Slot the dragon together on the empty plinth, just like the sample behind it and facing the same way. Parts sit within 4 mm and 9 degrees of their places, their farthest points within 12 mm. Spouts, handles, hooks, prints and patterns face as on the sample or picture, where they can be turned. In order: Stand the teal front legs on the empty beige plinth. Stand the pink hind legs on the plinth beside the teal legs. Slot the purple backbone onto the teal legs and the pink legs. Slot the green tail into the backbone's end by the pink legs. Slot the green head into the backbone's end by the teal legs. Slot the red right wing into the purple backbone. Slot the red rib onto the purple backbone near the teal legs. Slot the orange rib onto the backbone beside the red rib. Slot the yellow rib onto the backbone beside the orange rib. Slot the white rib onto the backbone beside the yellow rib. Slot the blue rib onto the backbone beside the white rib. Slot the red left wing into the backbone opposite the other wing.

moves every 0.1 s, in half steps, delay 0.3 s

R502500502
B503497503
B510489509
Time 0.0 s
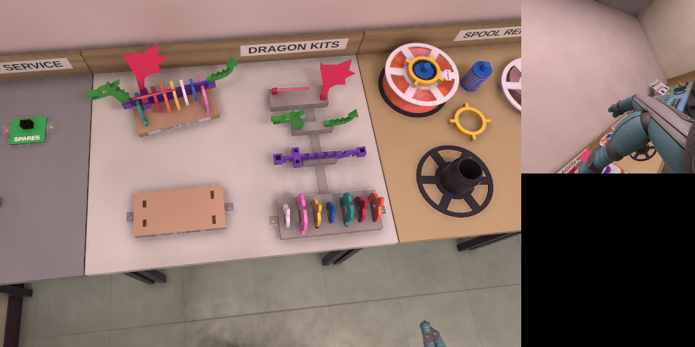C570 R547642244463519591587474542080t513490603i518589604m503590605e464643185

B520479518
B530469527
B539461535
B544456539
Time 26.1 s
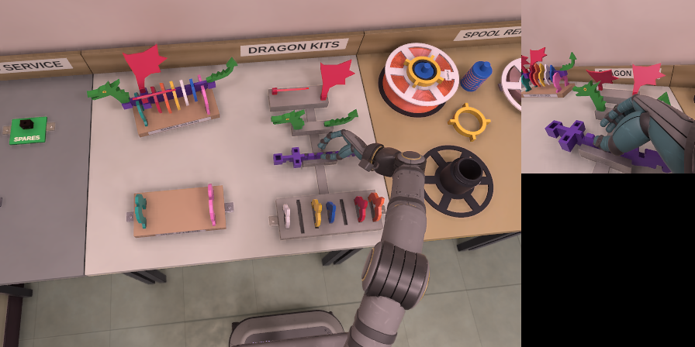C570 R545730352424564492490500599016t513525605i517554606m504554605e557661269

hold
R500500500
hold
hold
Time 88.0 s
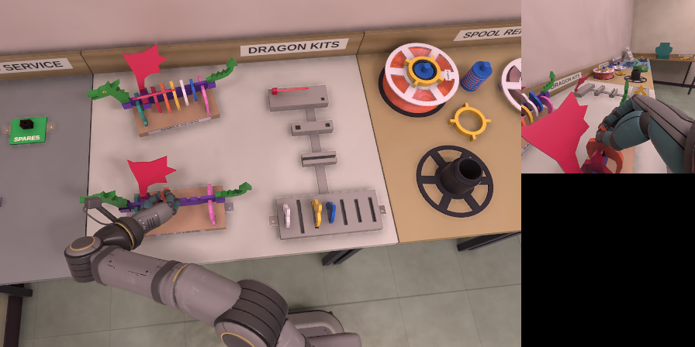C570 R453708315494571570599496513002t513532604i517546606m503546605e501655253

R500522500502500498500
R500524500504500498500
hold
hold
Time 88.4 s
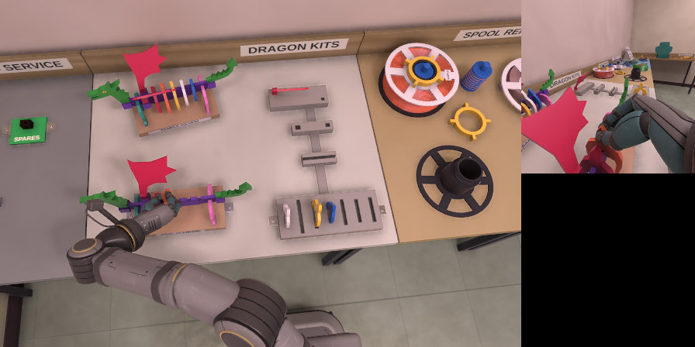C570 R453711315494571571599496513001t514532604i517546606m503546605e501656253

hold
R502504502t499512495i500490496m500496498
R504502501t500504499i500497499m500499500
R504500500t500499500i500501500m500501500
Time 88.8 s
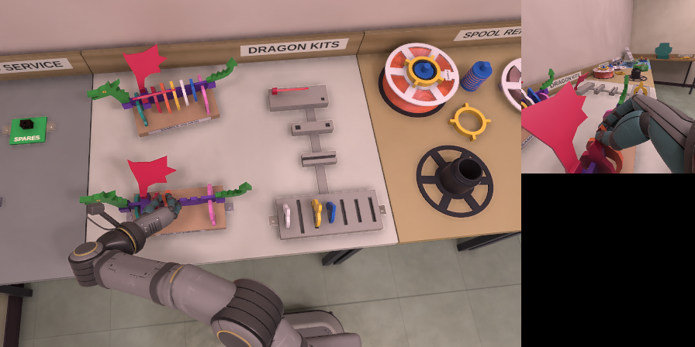C570 R453713315495569572599494513002t514531604i518546606m503546605e500657253

R506496497t500499500i499501500
R505482491t500499500i499502500m500502500
R508468485t500498500i500502500m500503500
R522458481t499496500i500506500m500506500
R542462483500502502500t499496500i501505500
R571474489t499498500i501503500m500503500
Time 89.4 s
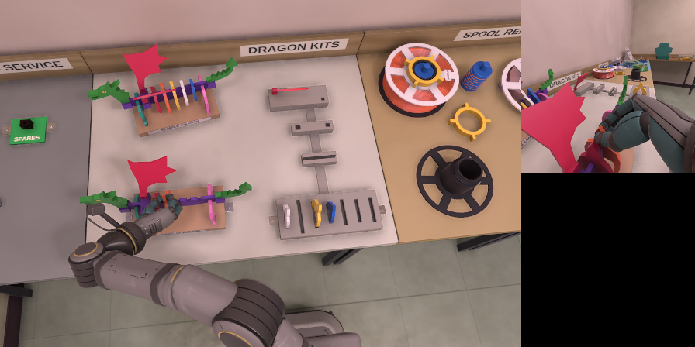C570 R454712314495570572599494513006t514529605i517548606m503548606e501656253

R598488496502502502500
R617498502502500502500
R625504503
R629506504500502502500
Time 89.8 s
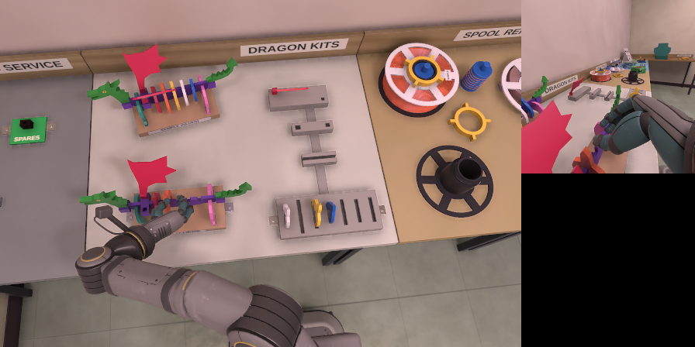C570 R462706311494569572599495512015t513526605i518553606m503553605e506649250

R629506504500502502500
R629506504
R627506503500502502500
R627506503500502502500
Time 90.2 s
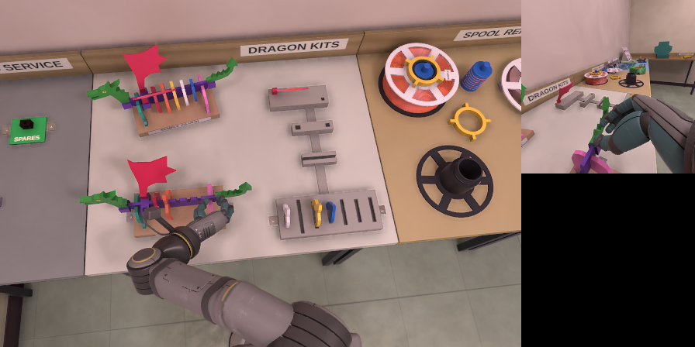C570 R483707311493568573599496512014t513526605i518553606m503553605e519638244

R627506503
R629504504502500502500
R627506505
R626508505502502502500
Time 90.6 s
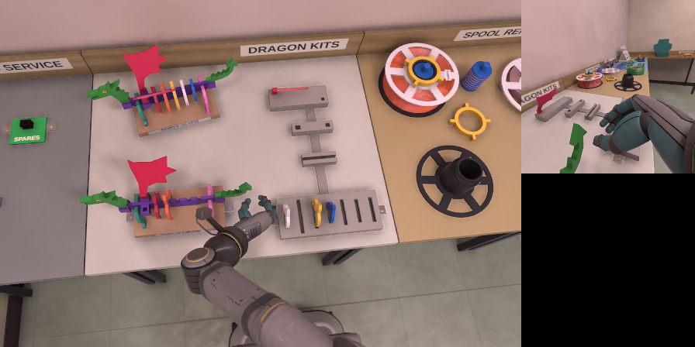C570 R502708312493567573599498512014t513526605i518553606m503553605e529632233

R619516504500502502500
R601528502
R575540501500500502500
R542546501
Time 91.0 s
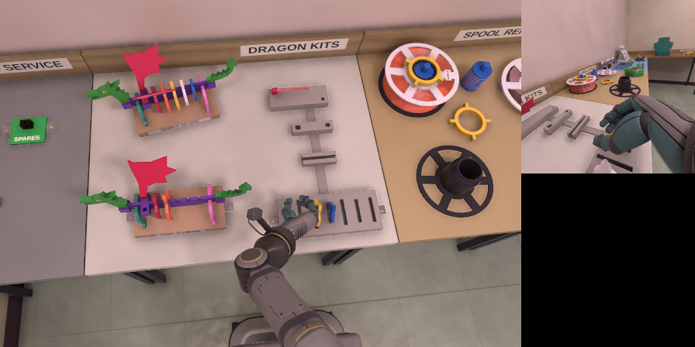C570 R525709312492566574599499512014t513526605i518553606m503553605e534629223

R518546502
R504540501
R500534502
R500522502
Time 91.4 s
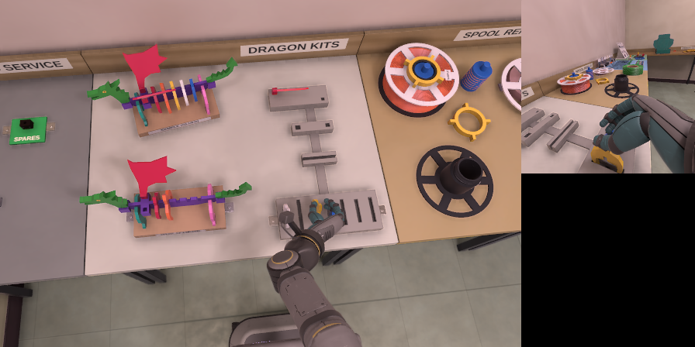C570 R540716313491566575599500511014t513526605i518553606m503553605e536629223

hold
hold
R500500500
hold
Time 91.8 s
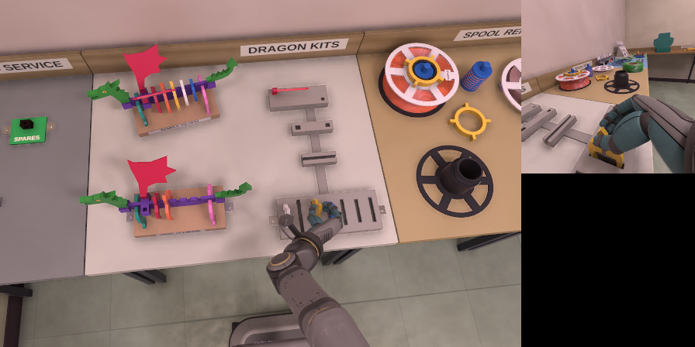C570 R540721313492566575599500511014t513526605i518553606m503553605e536630229

Rt499505500i500495500m500497500
R500502502t499507500i500493500m500494500
Ri500493500
R502504502t500506499i500492499m500494499
R502504502t500502499i500496499m500498499
Rt501509497i499494497m500498498
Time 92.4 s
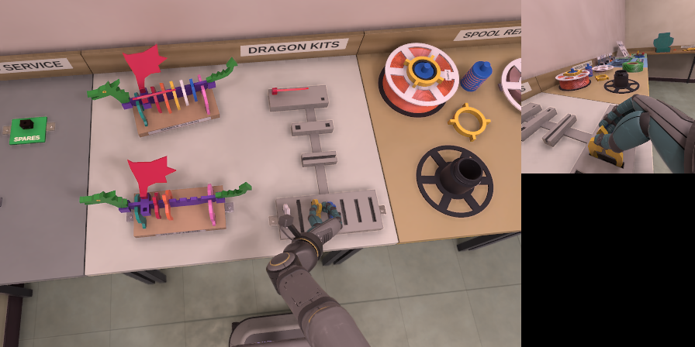C570 R540721313492566575599500511008t513529605i518549606m503550606e536630230

Rt501515494i499491496m500497498
Rt502519493i499488495m500495498
R500500500
R500486500i498488495m501495498
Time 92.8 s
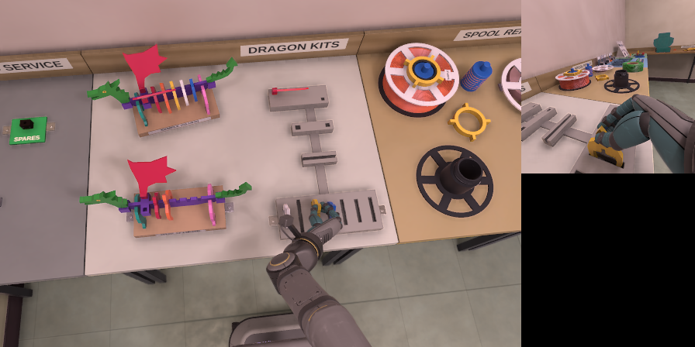C570 R540722313492566575599500511003t513530605i518546606m503547605e536630230

R498466500t501517493
R492438499
R480418498
R451412494500502500500
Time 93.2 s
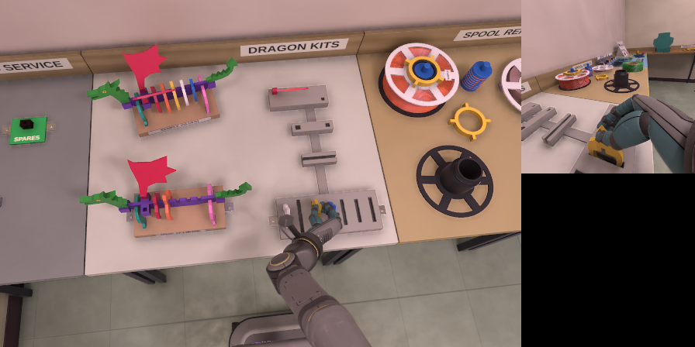C570 R540722313492566575599500511002t513532605i519546606m503547605e536630230

R422418489
R393438483
R381456480
R373470481498500498500
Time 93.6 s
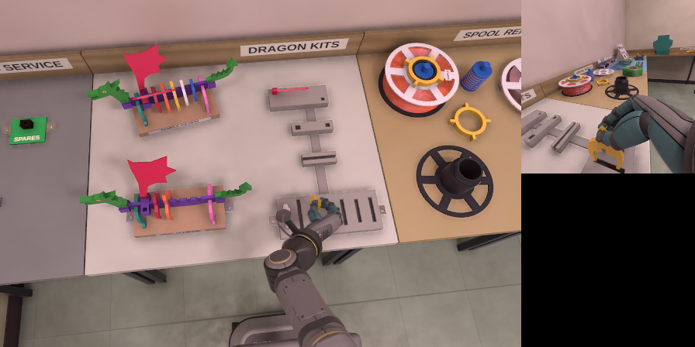C570 R536709312492566575599500511002t512532604i518546606m504547605e536629218

R371474484
R370476488
R370476492
R371474500500502500500
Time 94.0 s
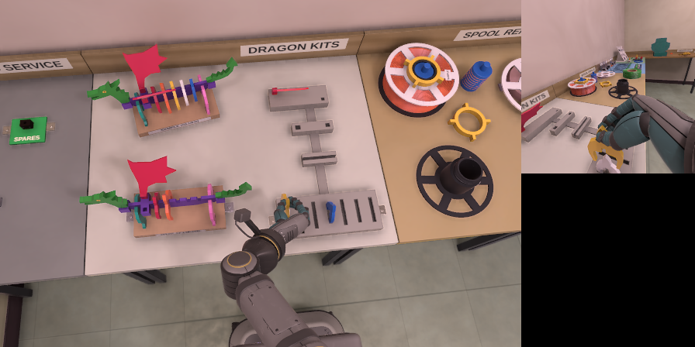C570 R517700309493566575599499510002t512532604i518546606m504547605e534629218

R370474508
R372478522498500500500
R375486531498500500500
R388508536
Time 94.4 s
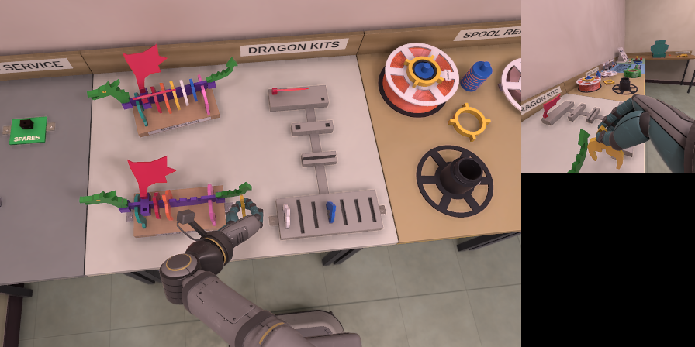C570 R494696307494567574600499510002t512532604i518546606m504547605e529631230

R401532534500500500500
R425554529
R448564520
R469558512
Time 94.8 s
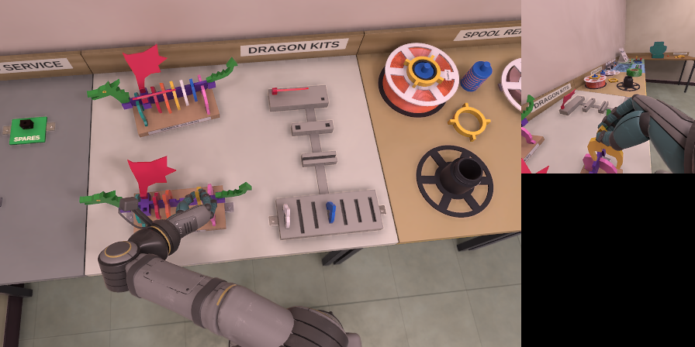C570 R471693311495568573600498509002t512532604i518546606m504547605e517640244

R485544506
R495522505500500500500
hold
R500500502
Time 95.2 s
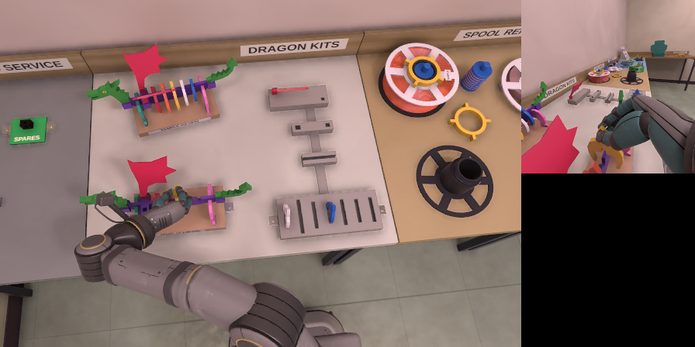C570 R460703315495568573600498509002t512532604i518546606m504547605e506650251

hold
hold
R502500500500502502500
R502502502500506502500
R502508502
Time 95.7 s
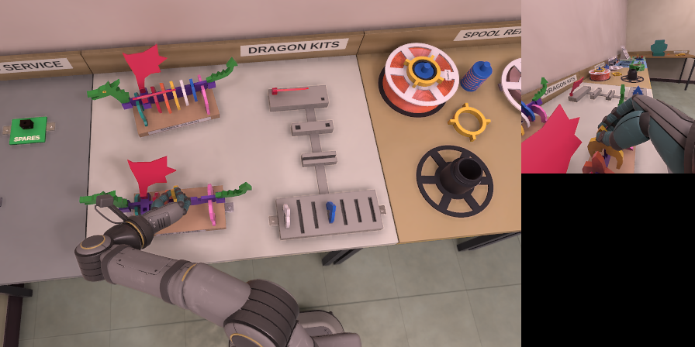C570 R459706316495568573600498509002t512532604i518546606m504547605e505652252

R502514502
R502518500
R502518500
R502518500
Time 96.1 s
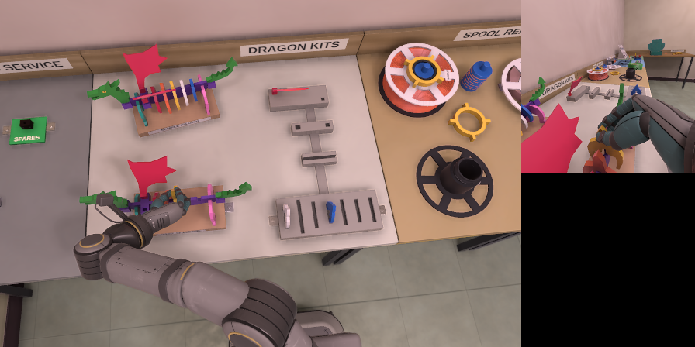C570 R459707316497568573600499506002t512532604i518546606m504547605e504653253

R502520500
R502520500
R502522500
R502522500500500500500
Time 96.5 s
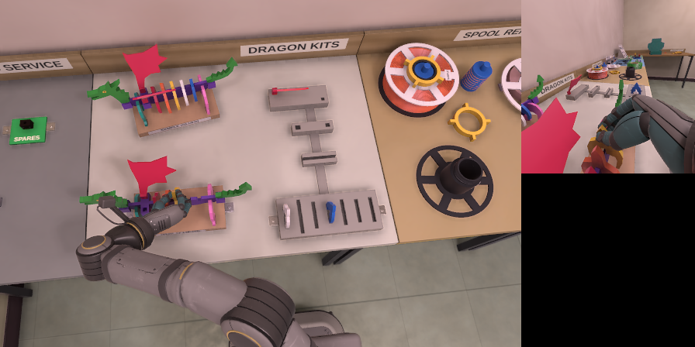C570 R459710315497568574600499506002t513532604i518546606m504547605e504654253

R502522500502500500500
R500516500
R500510500502500500500
hold
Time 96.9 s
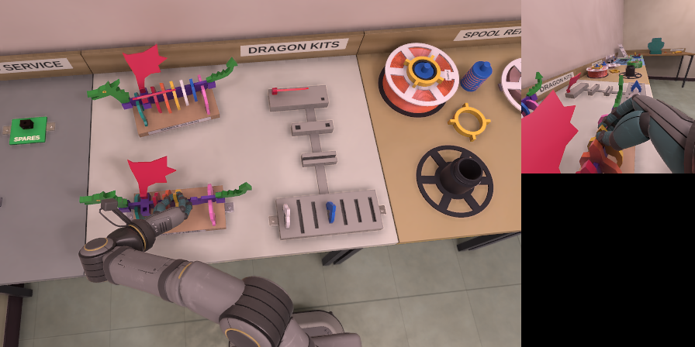C570 R459713315497567574600498506002t513532604i518546606m504547605e503655254

hold
R502504502t500512495i499490496m500496498
Rt500504499i500497499m500499500
R504502500t500499500i500501500m500501500
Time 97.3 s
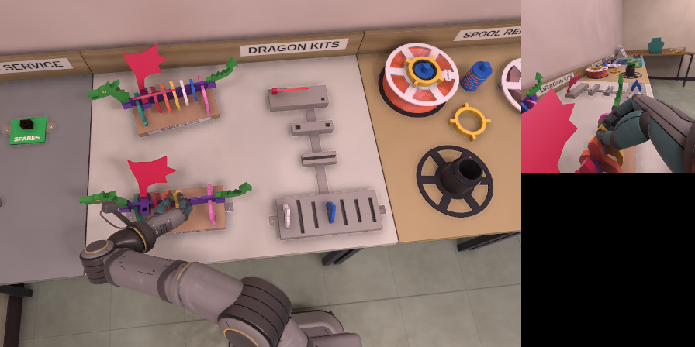C570 R459714315497566575600498506002t513532604i518546606m504547605e503655254

R504496498t500499500
R505482491t500498500i500502500m500502500
R508468485i500502500m500503500
R522460481t500496500i500506500m500505500
R540462481500498500500t499496500i500505500m500503500
R569476488t499497500i500503499
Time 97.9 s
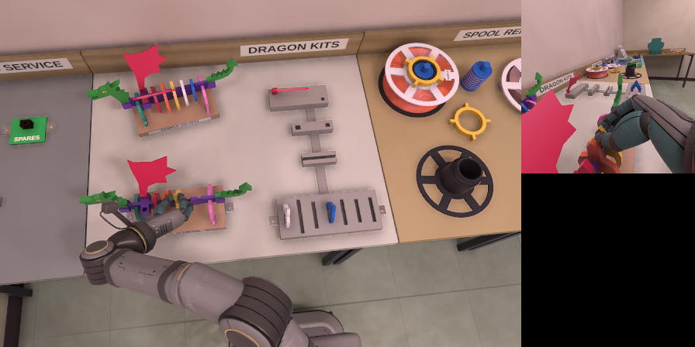C570 R459713314497567575600498506007t514529605i518548606m504549605e503654253

R596492492502498502500t499499500
R617504498502498502500
R625510499
R627512499500498500500
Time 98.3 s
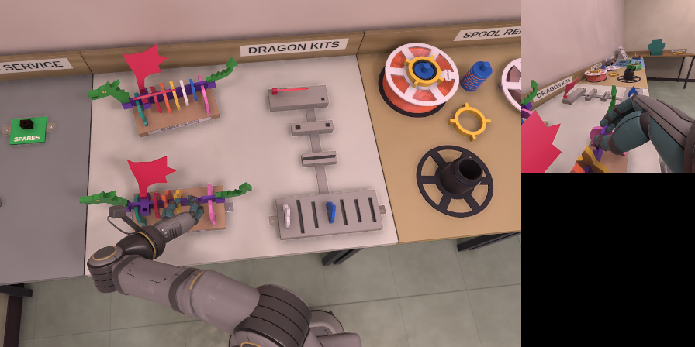C570 R467707311496566575600498507014t513526605i518553605m504553605e509647250

R627512501500498500500
R627512501
R625512501500498502500
R625514499
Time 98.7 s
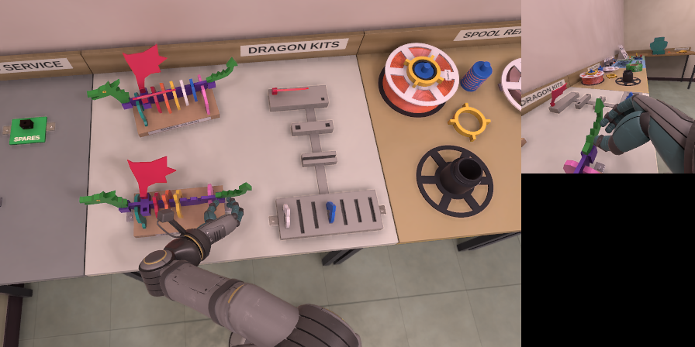C570 R488709311494565576600499509014t513526605i518553605m504553605e521637243

R619520500
R599532500500500500500
R573542501502498500500
R540546501
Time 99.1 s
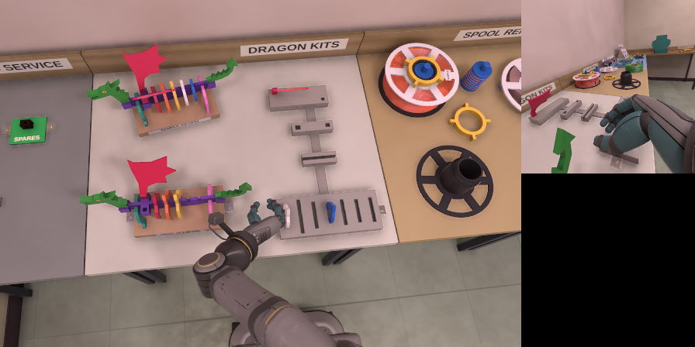C570 R510711311492565576599500510014t513526605i518553605m504553605e530631232

R518546500
R504540501
R500536500
R500522502
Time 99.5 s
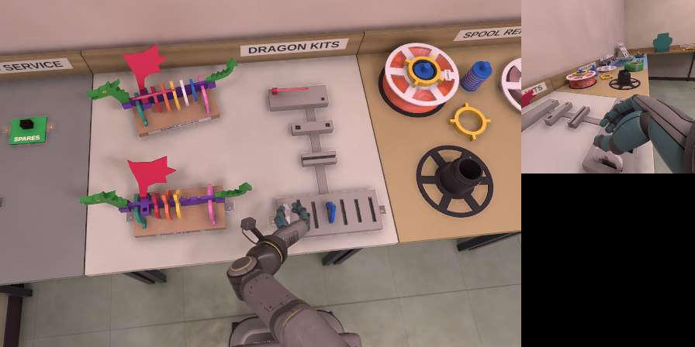C570 R522718311491564576599500511014t513526605i518553605m504553605e532631231

R500512500
hold
hold
hold
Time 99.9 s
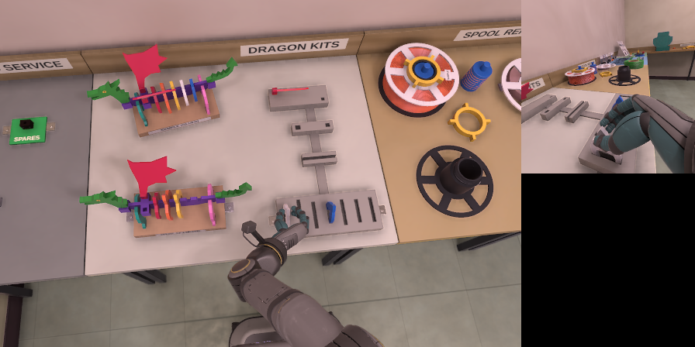C570 R522724311492564576599500511014t513526605i518553605m504553605e531633237

R502500502t500504500i500498500m500497500
R502502502t500506500i500496500m500495500
Rt500506500m500495500
R502504502t500506500i500496500m500495500
Ri500496500
Rt500500499i500495500m500500499
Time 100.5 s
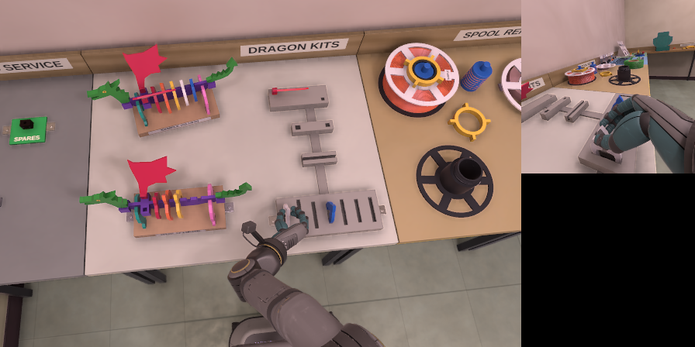C570 R522724311492564576599500511012t513527605i518552605m504551605e531633237

Rt500505498i499499499m500498498
R502498502t501512496i499496498m500496498
R502482502t501518494i499493497m500494498
R500462500t501518493i499490496m500493497
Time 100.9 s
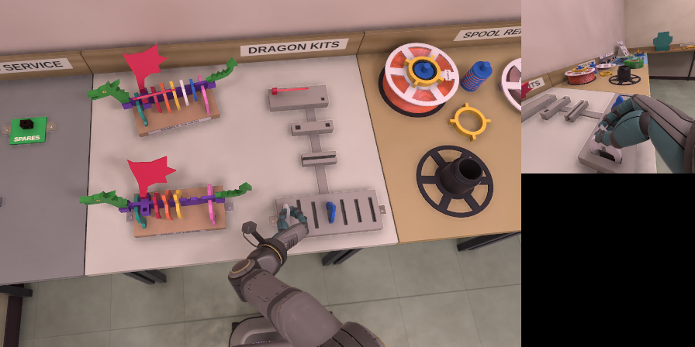C570 R522725311492564576599500511004t513531605i518548606m504548606e531633238

R492434499
R477416497498500500500
R449408492
R420412488498502498500
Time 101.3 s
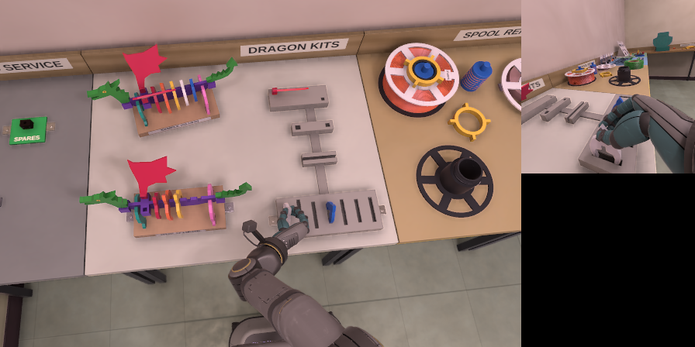C570 R522722311492564576599500511002t513533604i517548605m504548606e531632235

R395430485
R379446487
R374456493
R371460502e462524571
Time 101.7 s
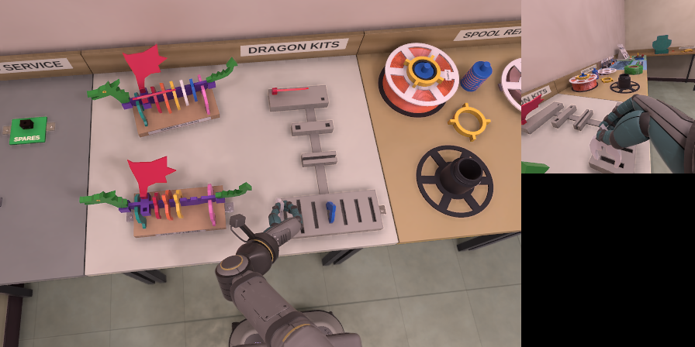C570 R515707309492565576599500511002t513534604i517548605m503548605e533629224

R375462515500500498500
R379470529
R392494537500502498500
R404522538
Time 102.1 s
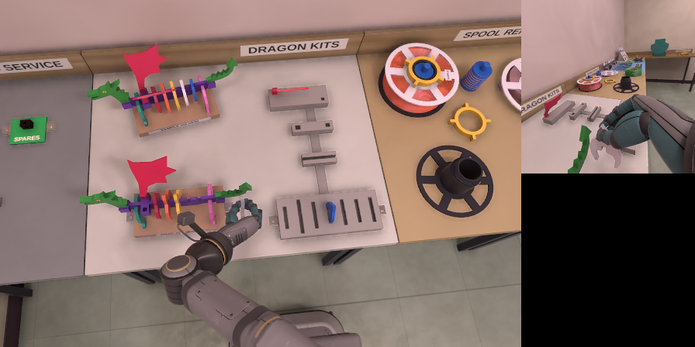C570 R493698308493565576599499510002t513534604i517548605m503548605e528632232

R427550531
R446564523
R469560514
R483544508
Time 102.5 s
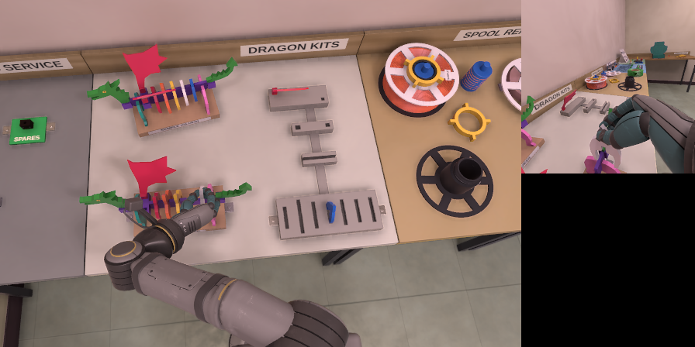C570 R473696313495566575600497509002t513534604i517548605m503548605e517640246

R494524503
R500510502
hold
Rt500516494
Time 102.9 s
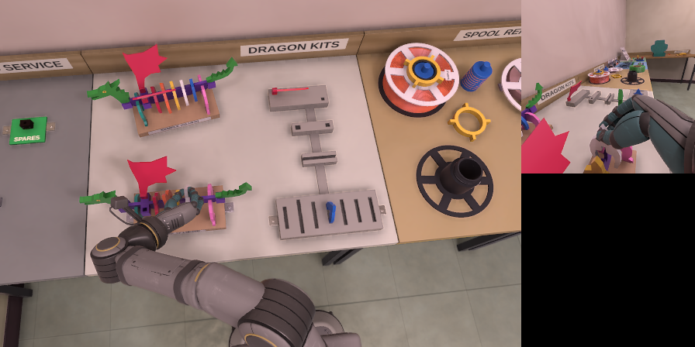C570 R465706316495566575600497509002t513534604i517548605m503548605e510648252

hold
hold
R502500502498498496500
R500500502497494494500
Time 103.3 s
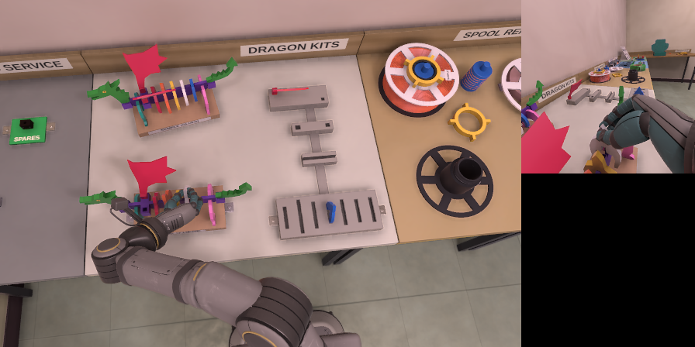C570 R465708316495565575600498509002t513533604i517548605m503548605e509649253

R500502502499492492500
R500502500499494494500
R502506500
R502512500
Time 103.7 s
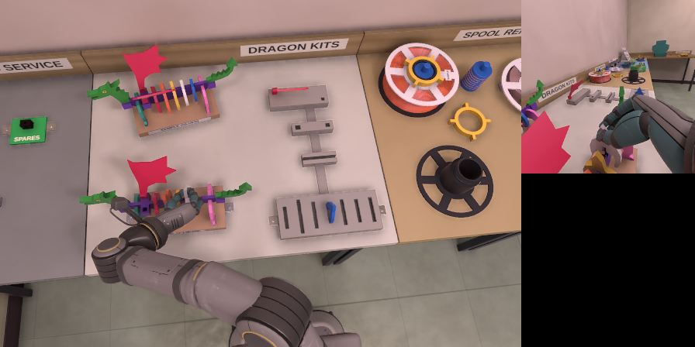C570 R465708316495566575599496510002t512533605i517548605m503548605e509649253

R502516502
R502518500
R502518500
R502520500
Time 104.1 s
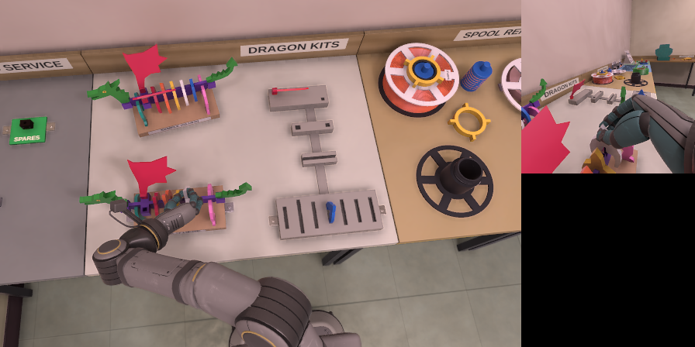C570 R465709316495567574599493513002t512533605i517548605m503548605e509649253

R500520502
R500522500500498498500
R500522500502498498500
R502522500504500498500
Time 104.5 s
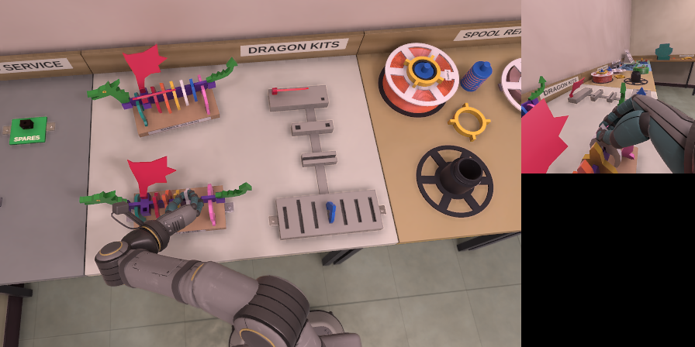C570 R465712316495566575599493513002t513533605i517548605m503548605e508650254

R502516500
hold
hold
hold
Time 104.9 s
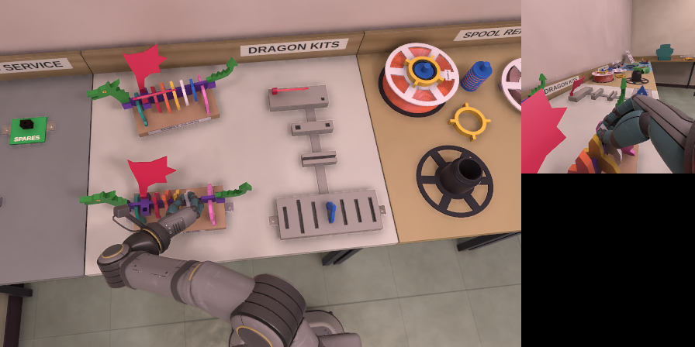C570 R464715316495565575599492513002t513533605i517548605m503547605e507652254

R502506502t499508497i500495498m500497499
R504504501t499500500i500499500m500499500
R506502501t500499500i500501500m500501500
R506496499t500498500i500502500m500502500
R507480493t500498500i500502500m500503500
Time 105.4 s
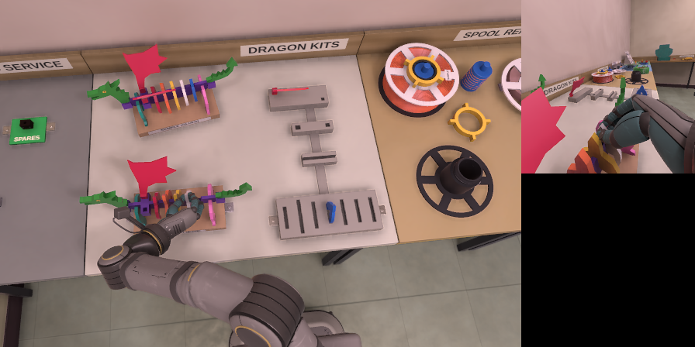C570 R465715316496565576599492513002t513533605i517548605m503548605e507652254

R510464485t499498500i500503500m500503500
R528456480t499495499i500503500m500503500
R550462482498500502500t499495499i500502500
R583478490t500497499
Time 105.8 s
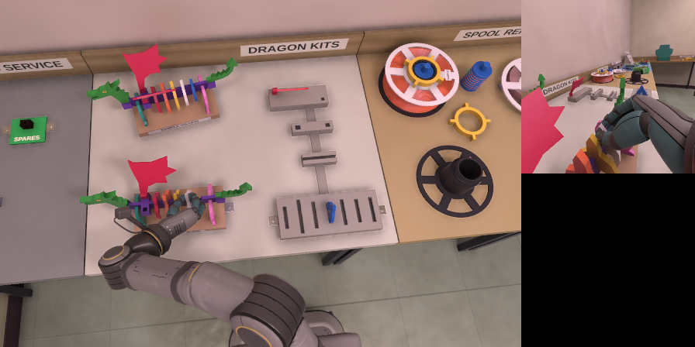C570 R465715315496565576599492513007t514530605i517550605m503550605e507651254

R608494497497502504500t500499500
R629506502
R635510504496502502500
R637510503496502502500
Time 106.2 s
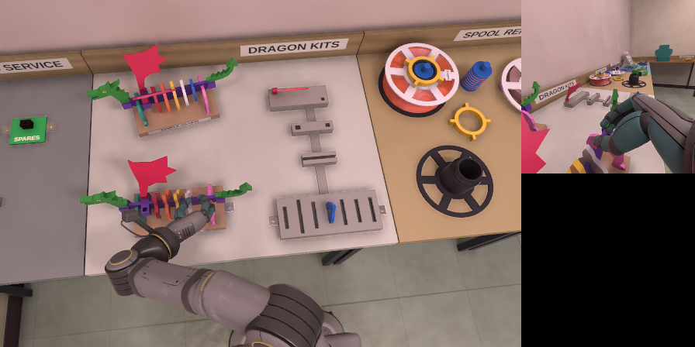C570 R472708312495565575599493513014t513525604i517553605m503552605e514644249

R637510503496502502500
R637508503496502502500
R638508505496502502500
R638508505496502502500
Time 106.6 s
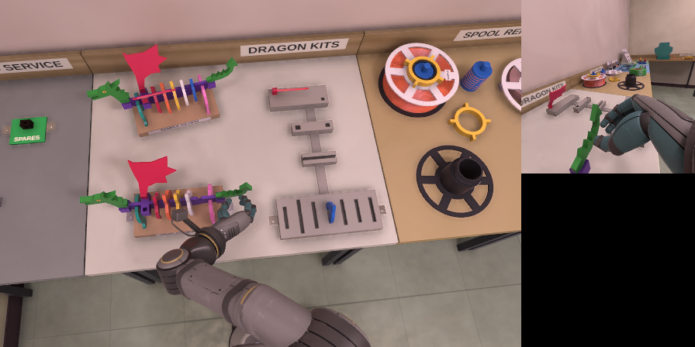C570 R492710313494566575599494513014t513525604i517553605m503552605e526635241

R635510504496502502500
R635512504496502502500
R633516504496502502500
R615528504497500504500
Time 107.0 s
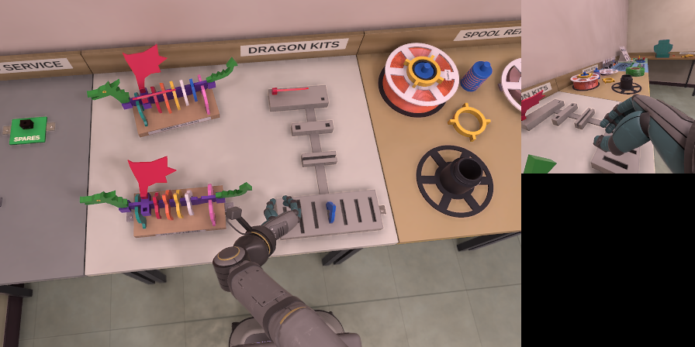C570 R516711313493568573599497512014t513526604i517553605m503553605e533630229

R591540503
R555548501498500502500
R526548501
R508544501
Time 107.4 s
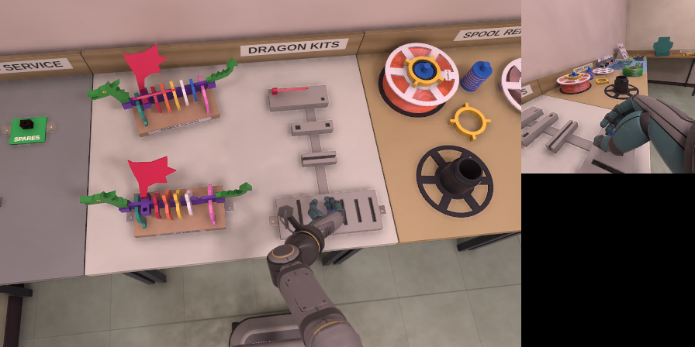C570 R542714314492569572599499511014t513526604i517553605m503553605e536629223

R502538502
R500526502
hold
hold
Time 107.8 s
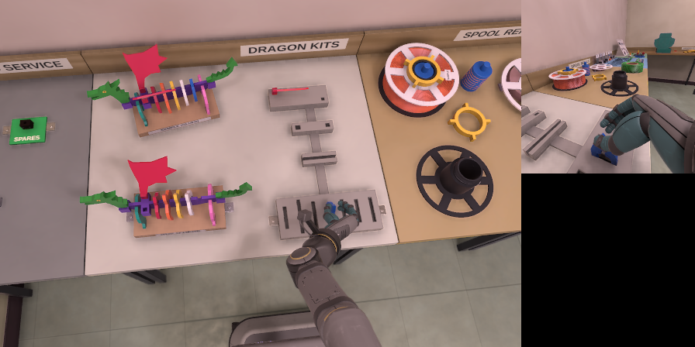C570 R549723314492570571599500512014t513526604i517553605m503553605e538630229

hold
hold
hold
hold
hold
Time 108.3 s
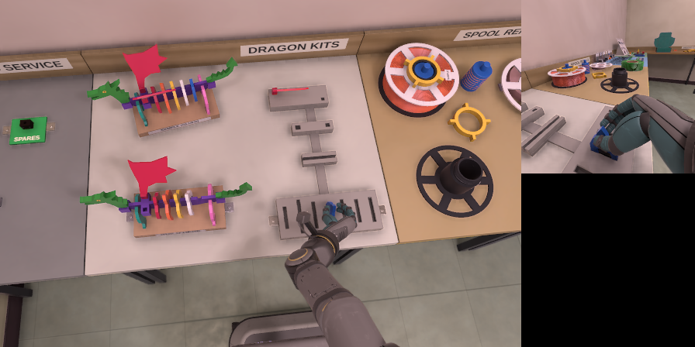C570 R549726314492569571599500511014t513526604i517553605m503553605e538631233

hold
R502502500t500505500i501495500m500494500
R502504500
Rt500505500i500495500m500494500
R500504502t500505500i500495500m500494500
Rt499500500i500495500m500499499
Rt500501500m500498499
Rt500508497i499496498m500497498
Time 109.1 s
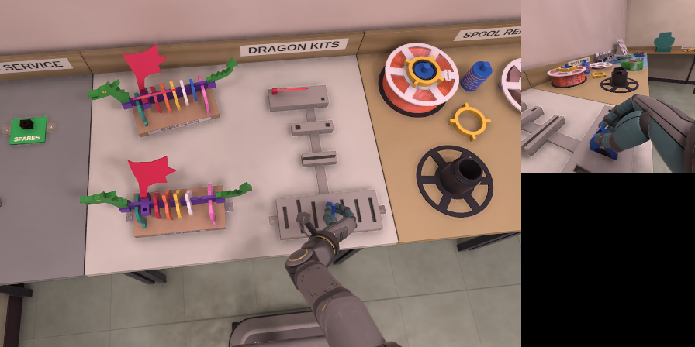C570 R549726314492569571599500511005t513530605i518548605m503547606e538631233

R500498500t501515495i499494497m500495498
R500486500t502519492i499491495m501494497
R500468500t502518493
R488448499m501493497
